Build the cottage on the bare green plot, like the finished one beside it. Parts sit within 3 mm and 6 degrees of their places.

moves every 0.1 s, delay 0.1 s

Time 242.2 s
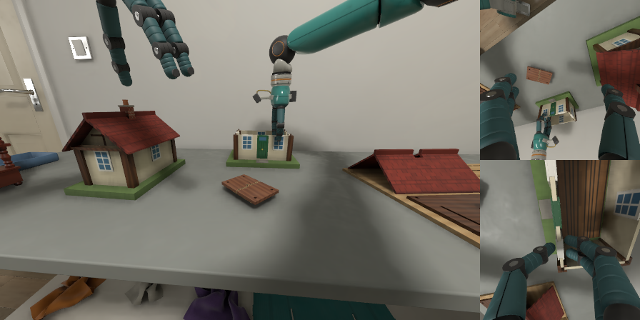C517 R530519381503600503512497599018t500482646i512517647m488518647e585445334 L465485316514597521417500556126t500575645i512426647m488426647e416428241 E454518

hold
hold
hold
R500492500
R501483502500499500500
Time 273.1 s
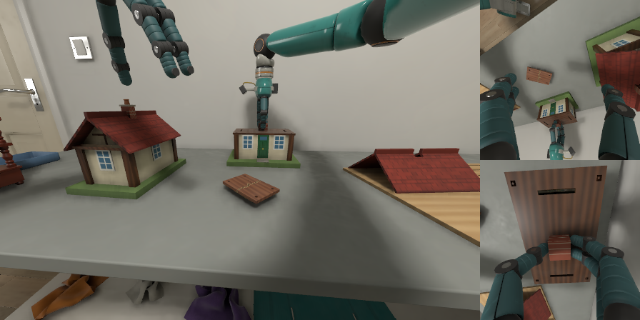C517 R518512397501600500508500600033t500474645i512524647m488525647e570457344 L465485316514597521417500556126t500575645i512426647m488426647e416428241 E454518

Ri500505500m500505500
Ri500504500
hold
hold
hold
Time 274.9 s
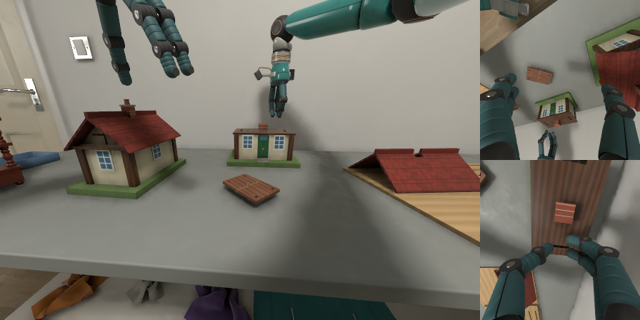C517 R530502395500600501489499599017t500483644i512517646m488516646e579449338 L465485316514597521417500556126t500575645i512426647m488426647e416428241 E454518

Rt500502500i500498500m500498500
Rt500505498i500495499m500496499
Rt500501500i500499500m500499500 B498499496
Rt500498502i500502501m500502501 B490494485
Rt500496502 B480488470
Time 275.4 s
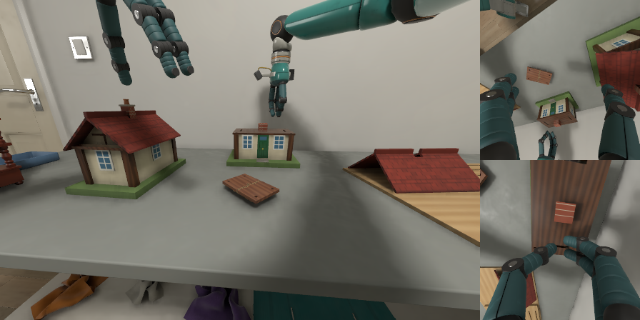C518 R530502395501600501489499599010t500487644i512513645m488513645e582449338 L465485316515597521417500556126t500575645i512426647m488426647e417428242 E454518

Ri500502501m500502501 B470483455
B462480443
B456478435
B454477432
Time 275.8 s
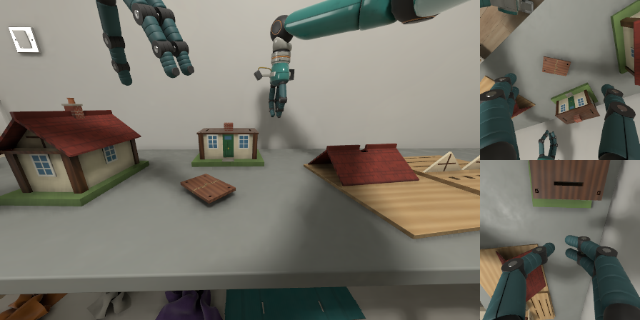C518 R530502395501600501489499599016t500483645i512516647m488516647e585449336 L465485316515597521417500556126t500575645i512426647m488426647e419428243 E454518

B455477433
B459479438
B465482447
B474486459
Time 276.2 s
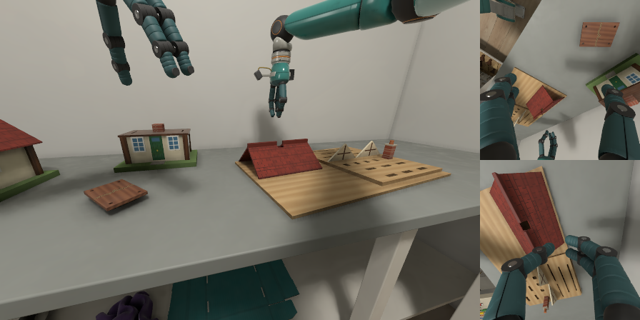C518 R530502395500600501489499599016t500483645i512516647m488516647e583449337 L465485316514597521417500556126t500575645i512426647m488426647e418428242 E454518

B484491474
B494496489
hold
hold
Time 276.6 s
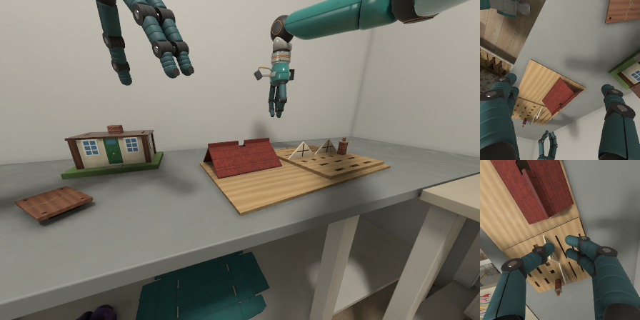C517 R530502395500600501489499599016t500483645i512516647m488516647e579449339 L465485316514597521417500556126t500575645i512426647m488426647e415428241 E454518

hold
hold
hold
hold
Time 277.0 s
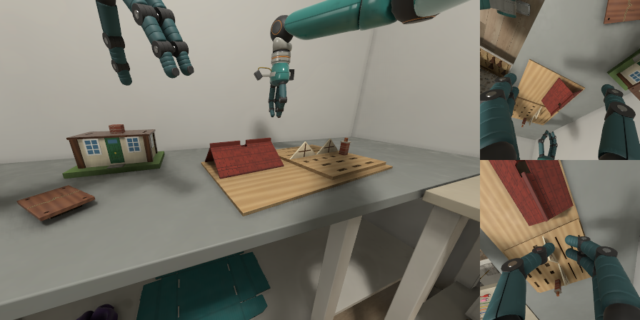C517 R530502395500600501489499599016t500483645i512516647m488516647e579449338 L465485316514597521417500556126t500575645i512426647m488426647e416428241 E454518

hold
R509505498500496500500
R519511495500492500500
R531518492501488501500
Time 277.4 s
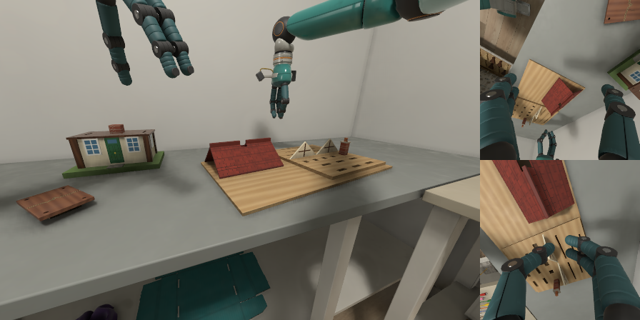C517 R534504394500600501484499599016t500483645i512516647m488516647e582447336 L465485316514597521417500556126t500575645i512426647m488426647e416428241 E454518

R539523490501484501500
R542526489501482501500
R539529489501483501500
R526526493500489500500
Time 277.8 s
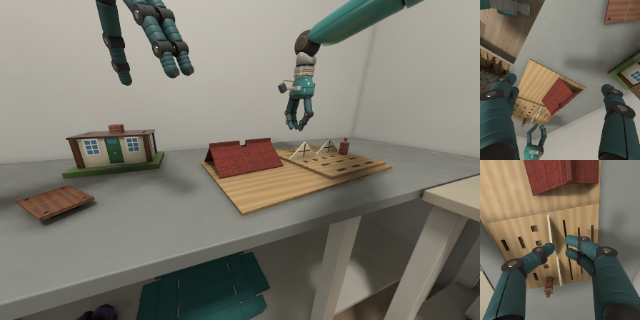C517 R551516390498600503460496592016t500483645i512516647m488516647e590437327 L465485316514597521417500556126t500575645i512426647m488426647e416428241 E454518

R513522497500494500500
R504513499
hold
hold
